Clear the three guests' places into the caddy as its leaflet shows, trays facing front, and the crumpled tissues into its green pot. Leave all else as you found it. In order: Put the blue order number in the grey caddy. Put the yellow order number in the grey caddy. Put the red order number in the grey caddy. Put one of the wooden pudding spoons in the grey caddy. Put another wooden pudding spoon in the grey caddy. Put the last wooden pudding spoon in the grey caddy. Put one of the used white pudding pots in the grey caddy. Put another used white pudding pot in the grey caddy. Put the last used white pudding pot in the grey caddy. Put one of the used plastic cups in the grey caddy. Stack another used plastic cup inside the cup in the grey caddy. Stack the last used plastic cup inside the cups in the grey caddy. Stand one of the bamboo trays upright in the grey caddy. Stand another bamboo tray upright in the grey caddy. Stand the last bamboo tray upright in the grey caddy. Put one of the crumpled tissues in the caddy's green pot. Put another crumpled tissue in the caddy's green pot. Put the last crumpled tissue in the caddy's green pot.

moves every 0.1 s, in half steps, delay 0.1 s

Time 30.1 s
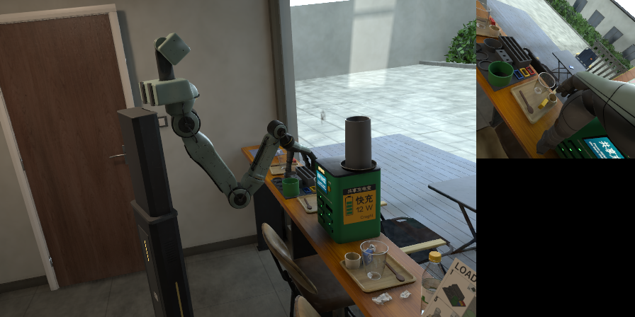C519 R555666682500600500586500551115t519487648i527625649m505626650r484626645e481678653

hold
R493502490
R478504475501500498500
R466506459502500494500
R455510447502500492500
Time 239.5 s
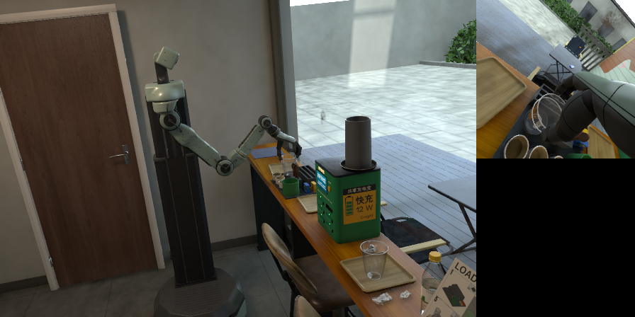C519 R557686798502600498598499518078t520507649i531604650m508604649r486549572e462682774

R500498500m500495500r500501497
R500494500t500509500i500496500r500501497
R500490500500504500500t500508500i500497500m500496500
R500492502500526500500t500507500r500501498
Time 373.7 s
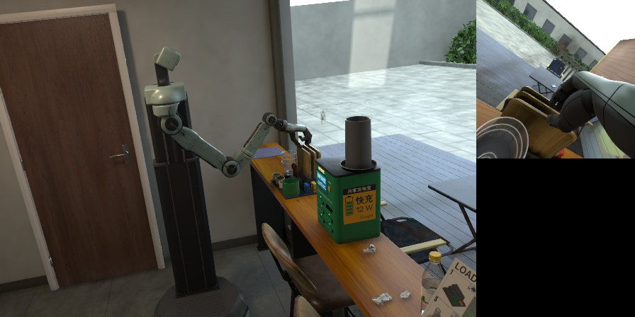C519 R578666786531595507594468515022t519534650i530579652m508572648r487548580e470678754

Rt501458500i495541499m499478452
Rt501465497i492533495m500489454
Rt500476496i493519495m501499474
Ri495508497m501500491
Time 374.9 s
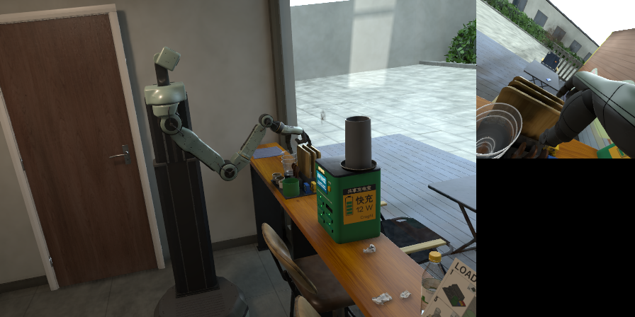C519 R570667773529595505596471501059t519502649i519609650m508552590r487548580e466683750

R444508405503526508500t500509499i500490495
R441510399503528508500t501510493i501489489
R439512393503530508500t502512485i502490484
R441514391501532508500t502510483i501497492
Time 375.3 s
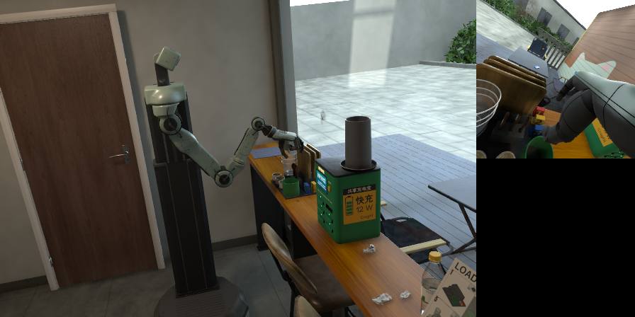C519 R555670747525597502594476477034t521519638i521592636m508552590r487548580e459689742

R446518389501532508500t501504490i501497492
R450524388503532510500t500502495
R458530391503530510500t500501497
R465532398501528508500t501501498
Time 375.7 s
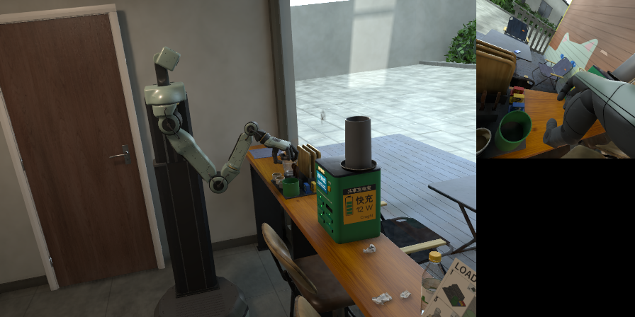C519 R544676723519598499588483456030t522522629i522590631m508552590r487548580e453693734

R472532408501524506500
R478528423501520506500
R483524436499518506500t499500500
R486520448500514504500
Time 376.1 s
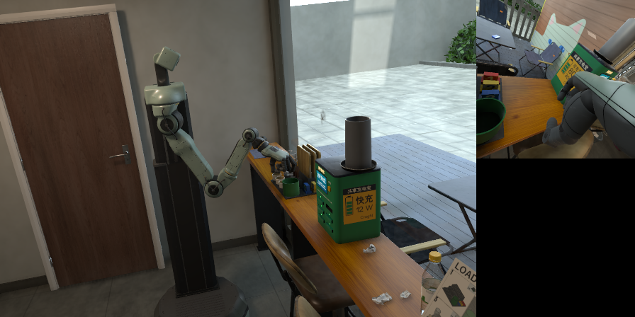C519 R540681708515599498582486444029t522523629i522590631m508552590r487548580e449695729

R490512467500510502500
R496504485
hold
hold
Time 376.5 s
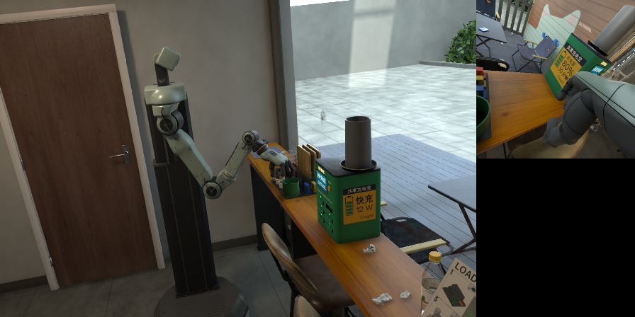C519 R539683704514599498579487440029t522523629i522590631m508552590r487548580e448695727

hold
hold
B501500500
B506500500
B513500500
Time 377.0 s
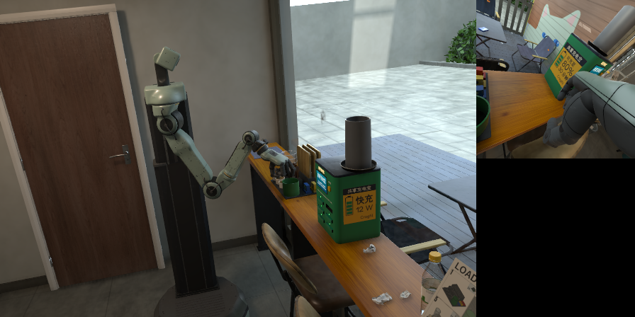C519 R539683703514599497579487440029t522523629i522590631m508552590r487548580e448695726

B520500500
B527500500
B533500499
B538500499
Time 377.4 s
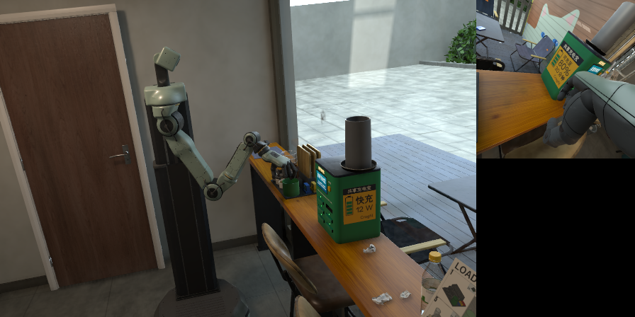C519 R541683691514599497579487440029t522523629i522590631m508552590r487548580e450695715

B543500499
B548500499
B553500499
B556500499
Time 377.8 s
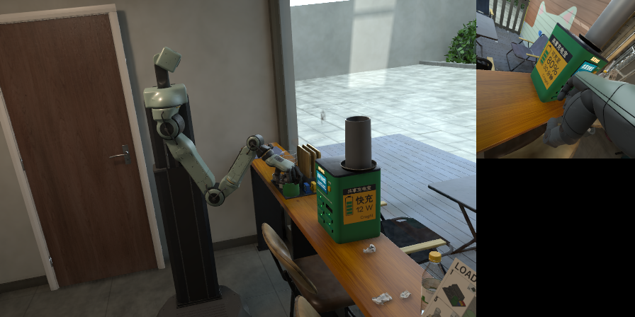C519 R544683670514599497579487440029t522523629i522590631m508552590r487548580e454695694

B559500499
B561500499
B562500499
B562500499
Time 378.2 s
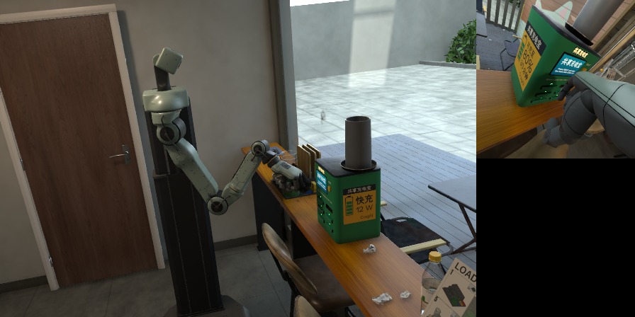C519 R549683643514599498579487440029t522523629i522590631m508552590r487548580e458695668

B563500499
B562500499
B560500499
B557500499
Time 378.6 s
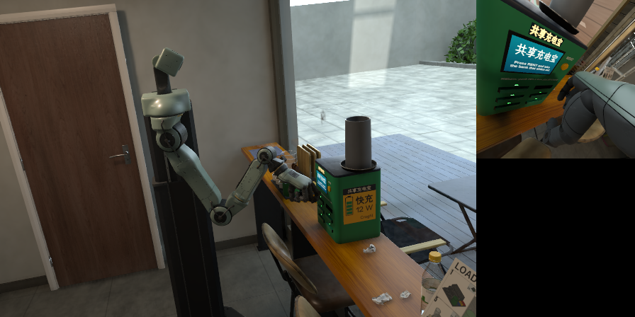C519 R554683615514599498579487440029t522523629i522590631m508552590r487548580e463695640

B554500499
B551500499
B546500500
B541500500
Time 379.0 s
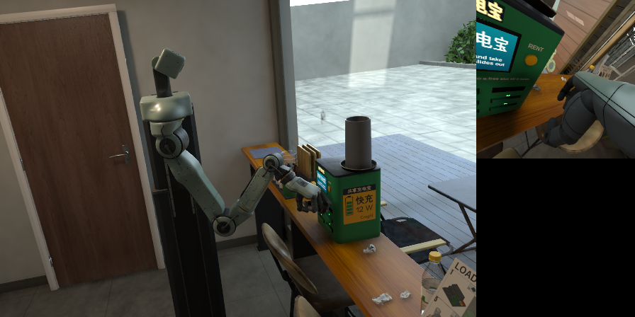C519 R557683595514599498579487439029t522523629i522590631m508552590r487548580e467695618

B536500499
B530500499
B523500500
B517500500
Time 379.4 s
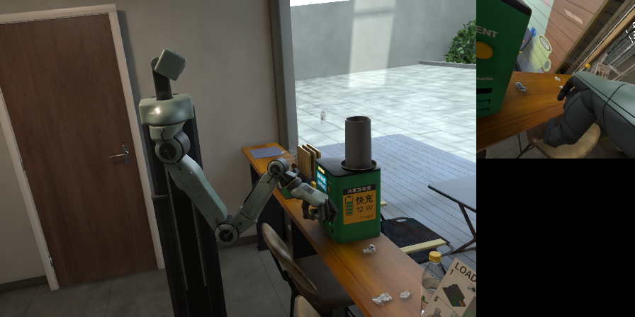C519 R560683579514599498578487439029t522523629i522590631m508552590r487548580e469695604

B510500500
hold
hold
hold
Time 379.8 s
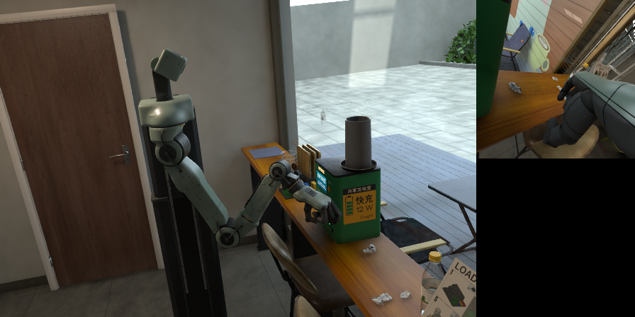C519 R560683576514599498578487439029t522523629i522590631m508552590r487548580e469695601

hold
hold
R510508481500504502500
R520514464502510502500
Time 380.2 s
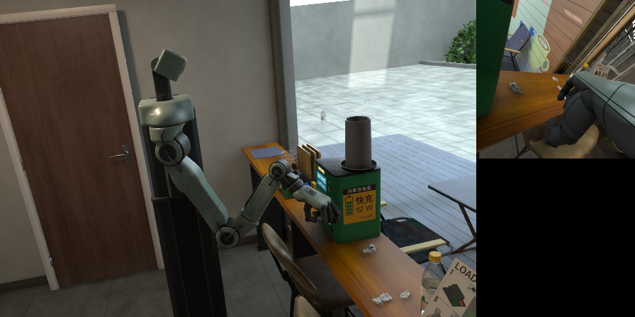C519 R560683576514599497578487439029t522523629i522590631m508552590r487548580e470695601

R527520448502512502500
R534526437502514504500
R541530426502518504500
R546532416502522504500
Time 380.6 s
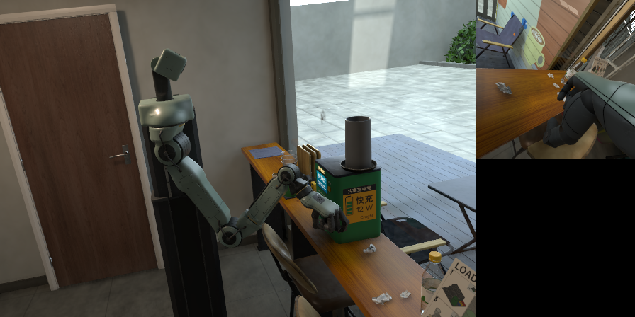C519 R568689561510599498571491430029t522523629i522590631m508552590r487548580e475692596

R551536406502524504500
R554540401502524504500
R552538402502524504500
R549534408500524504500
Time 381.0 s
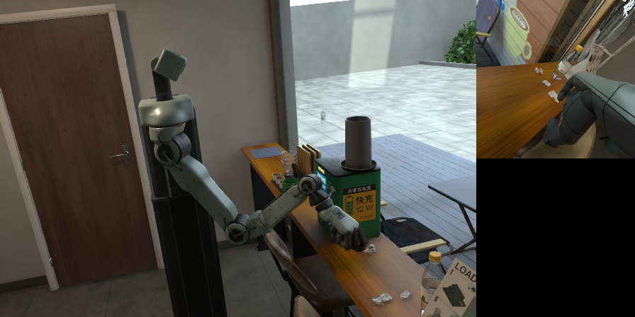C519 R580698540505600499557497418029t522523629i522590631m508552590r487548580e485684588

R544532414500522504500
R542530420500520502500
R539530429500516502500
R532538441500514502500
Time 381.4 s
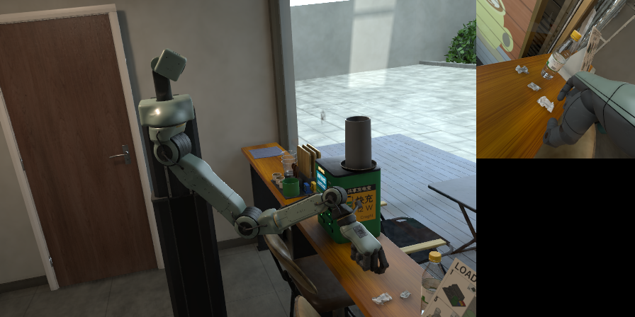C519 R589705523500600501544500410029t522523629i522590631m508552590r487548580e495672579

R522544456498512500500
R512544477
R505534492498502498500
R502518500
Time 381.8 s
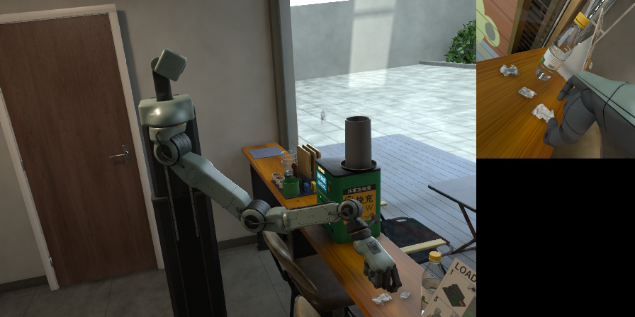C519 R592714516500600500539501408029t522523629i522590631m508552590r487548580e498667576

hold
hold
hold
R500510500
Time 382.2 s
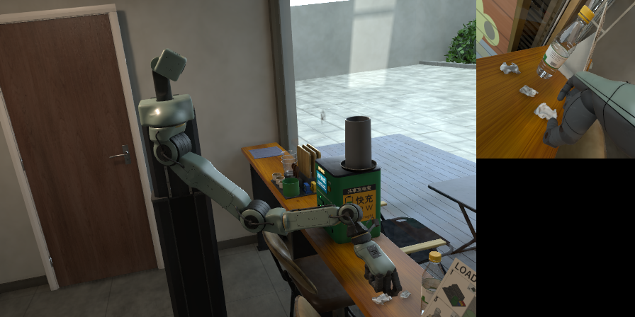C519 R592715516500600500539500408029t522523629i522590631m508552590r487548580e498668577

R500522500
R500530500
R502530500
R502526500
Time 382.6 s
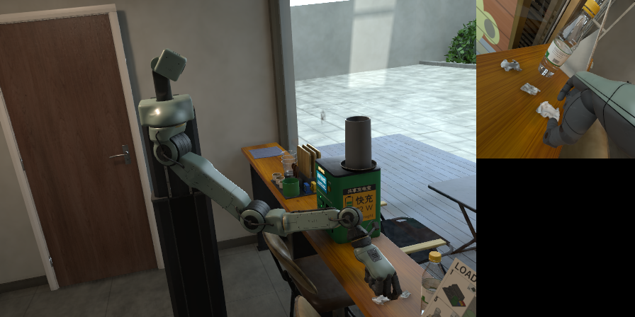C519 R593720516500600500539500408029t522523629i522590631m508552590r487548580e498668577

R500522500
R498518500
R498514500
hold
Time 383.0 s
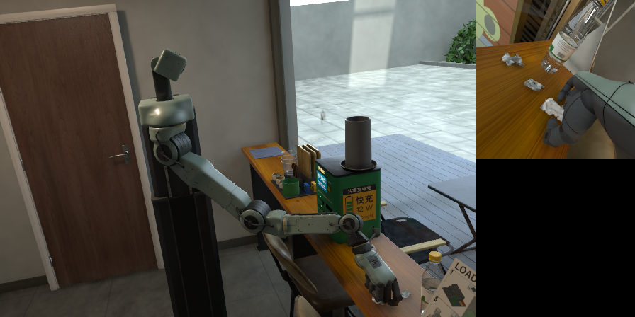C519 R593725516500600500539500408029t522523629i522590631m508552590r487548580e498668577

hold
R500500500
hold
Rt500501500i500498500
Rt501504500i501495500
hold
Ri501495500
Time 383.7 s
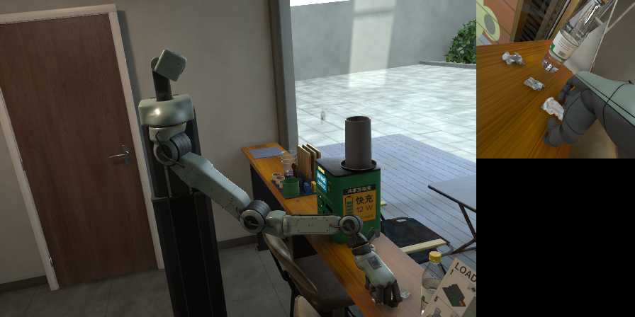C519 R593725516500600500539500408024t522526629i523586631m508552590r487548580e498668577

Rt500504499i500495500
Ri500495500
Rt500504500i501495500
Rt500503500i501495500
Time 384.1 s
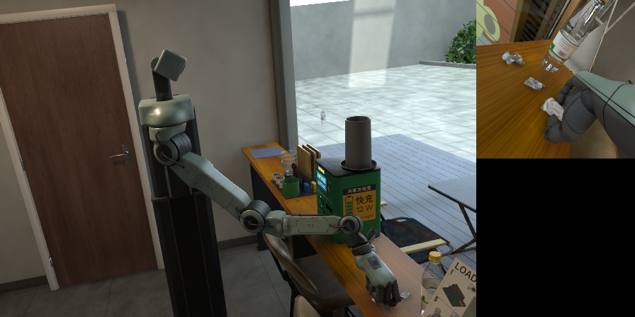C519 R593725516500600500539500408018t522529628i523581631m508552590r487548580e498668577

Rt500503500i501495500
Rt500503500i500495500
Rt500503500i500495500
Rt500504500i501495500
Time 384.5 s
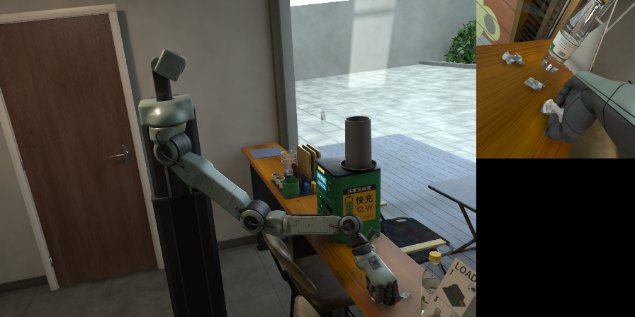C519 R593725516500600500539500408010t523534629i524574631m508552589r487548580e498668577

Rt500504500i501495500
Rt500504500i501495500
Rt500504500i500495500
Ri500495500
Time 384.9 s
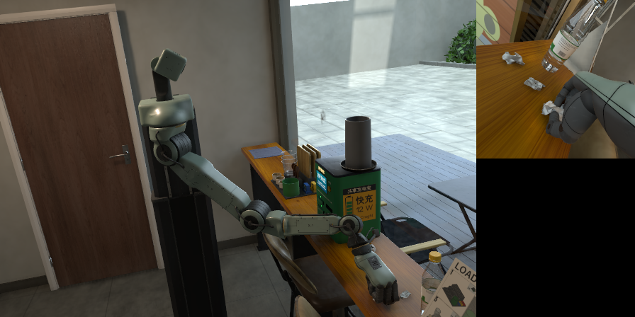C519 R593725516500600500539500408003t523538629i525568631m508552589r487548580e498668577

Rt499504500i500495500
Rt500505500i501495500
Rt500505500i501495499
Rt500505500i501496499
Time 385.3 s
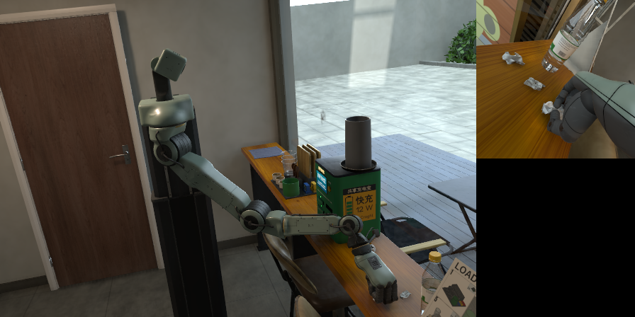C519 R593725516500600500539500408000t522543629i525562631m508552589r487548580e498668577

Rt500505500
Rt500502499i500499499
Rt500503498i500496498
Rt501505497i501494496m500500497r500500497
Rt501507496i502492495m500500496r500500496
Rm500500496
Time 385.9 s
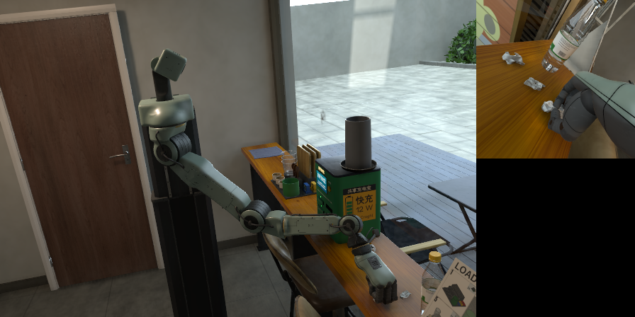C519 R593725516500600500539500408000t522544629i526562631m508552587r487548577e498668577

Rm500500496r500500497
Ri500493496m500500496r500500497
Rm500500496r500500497
Rm500500496r500501497
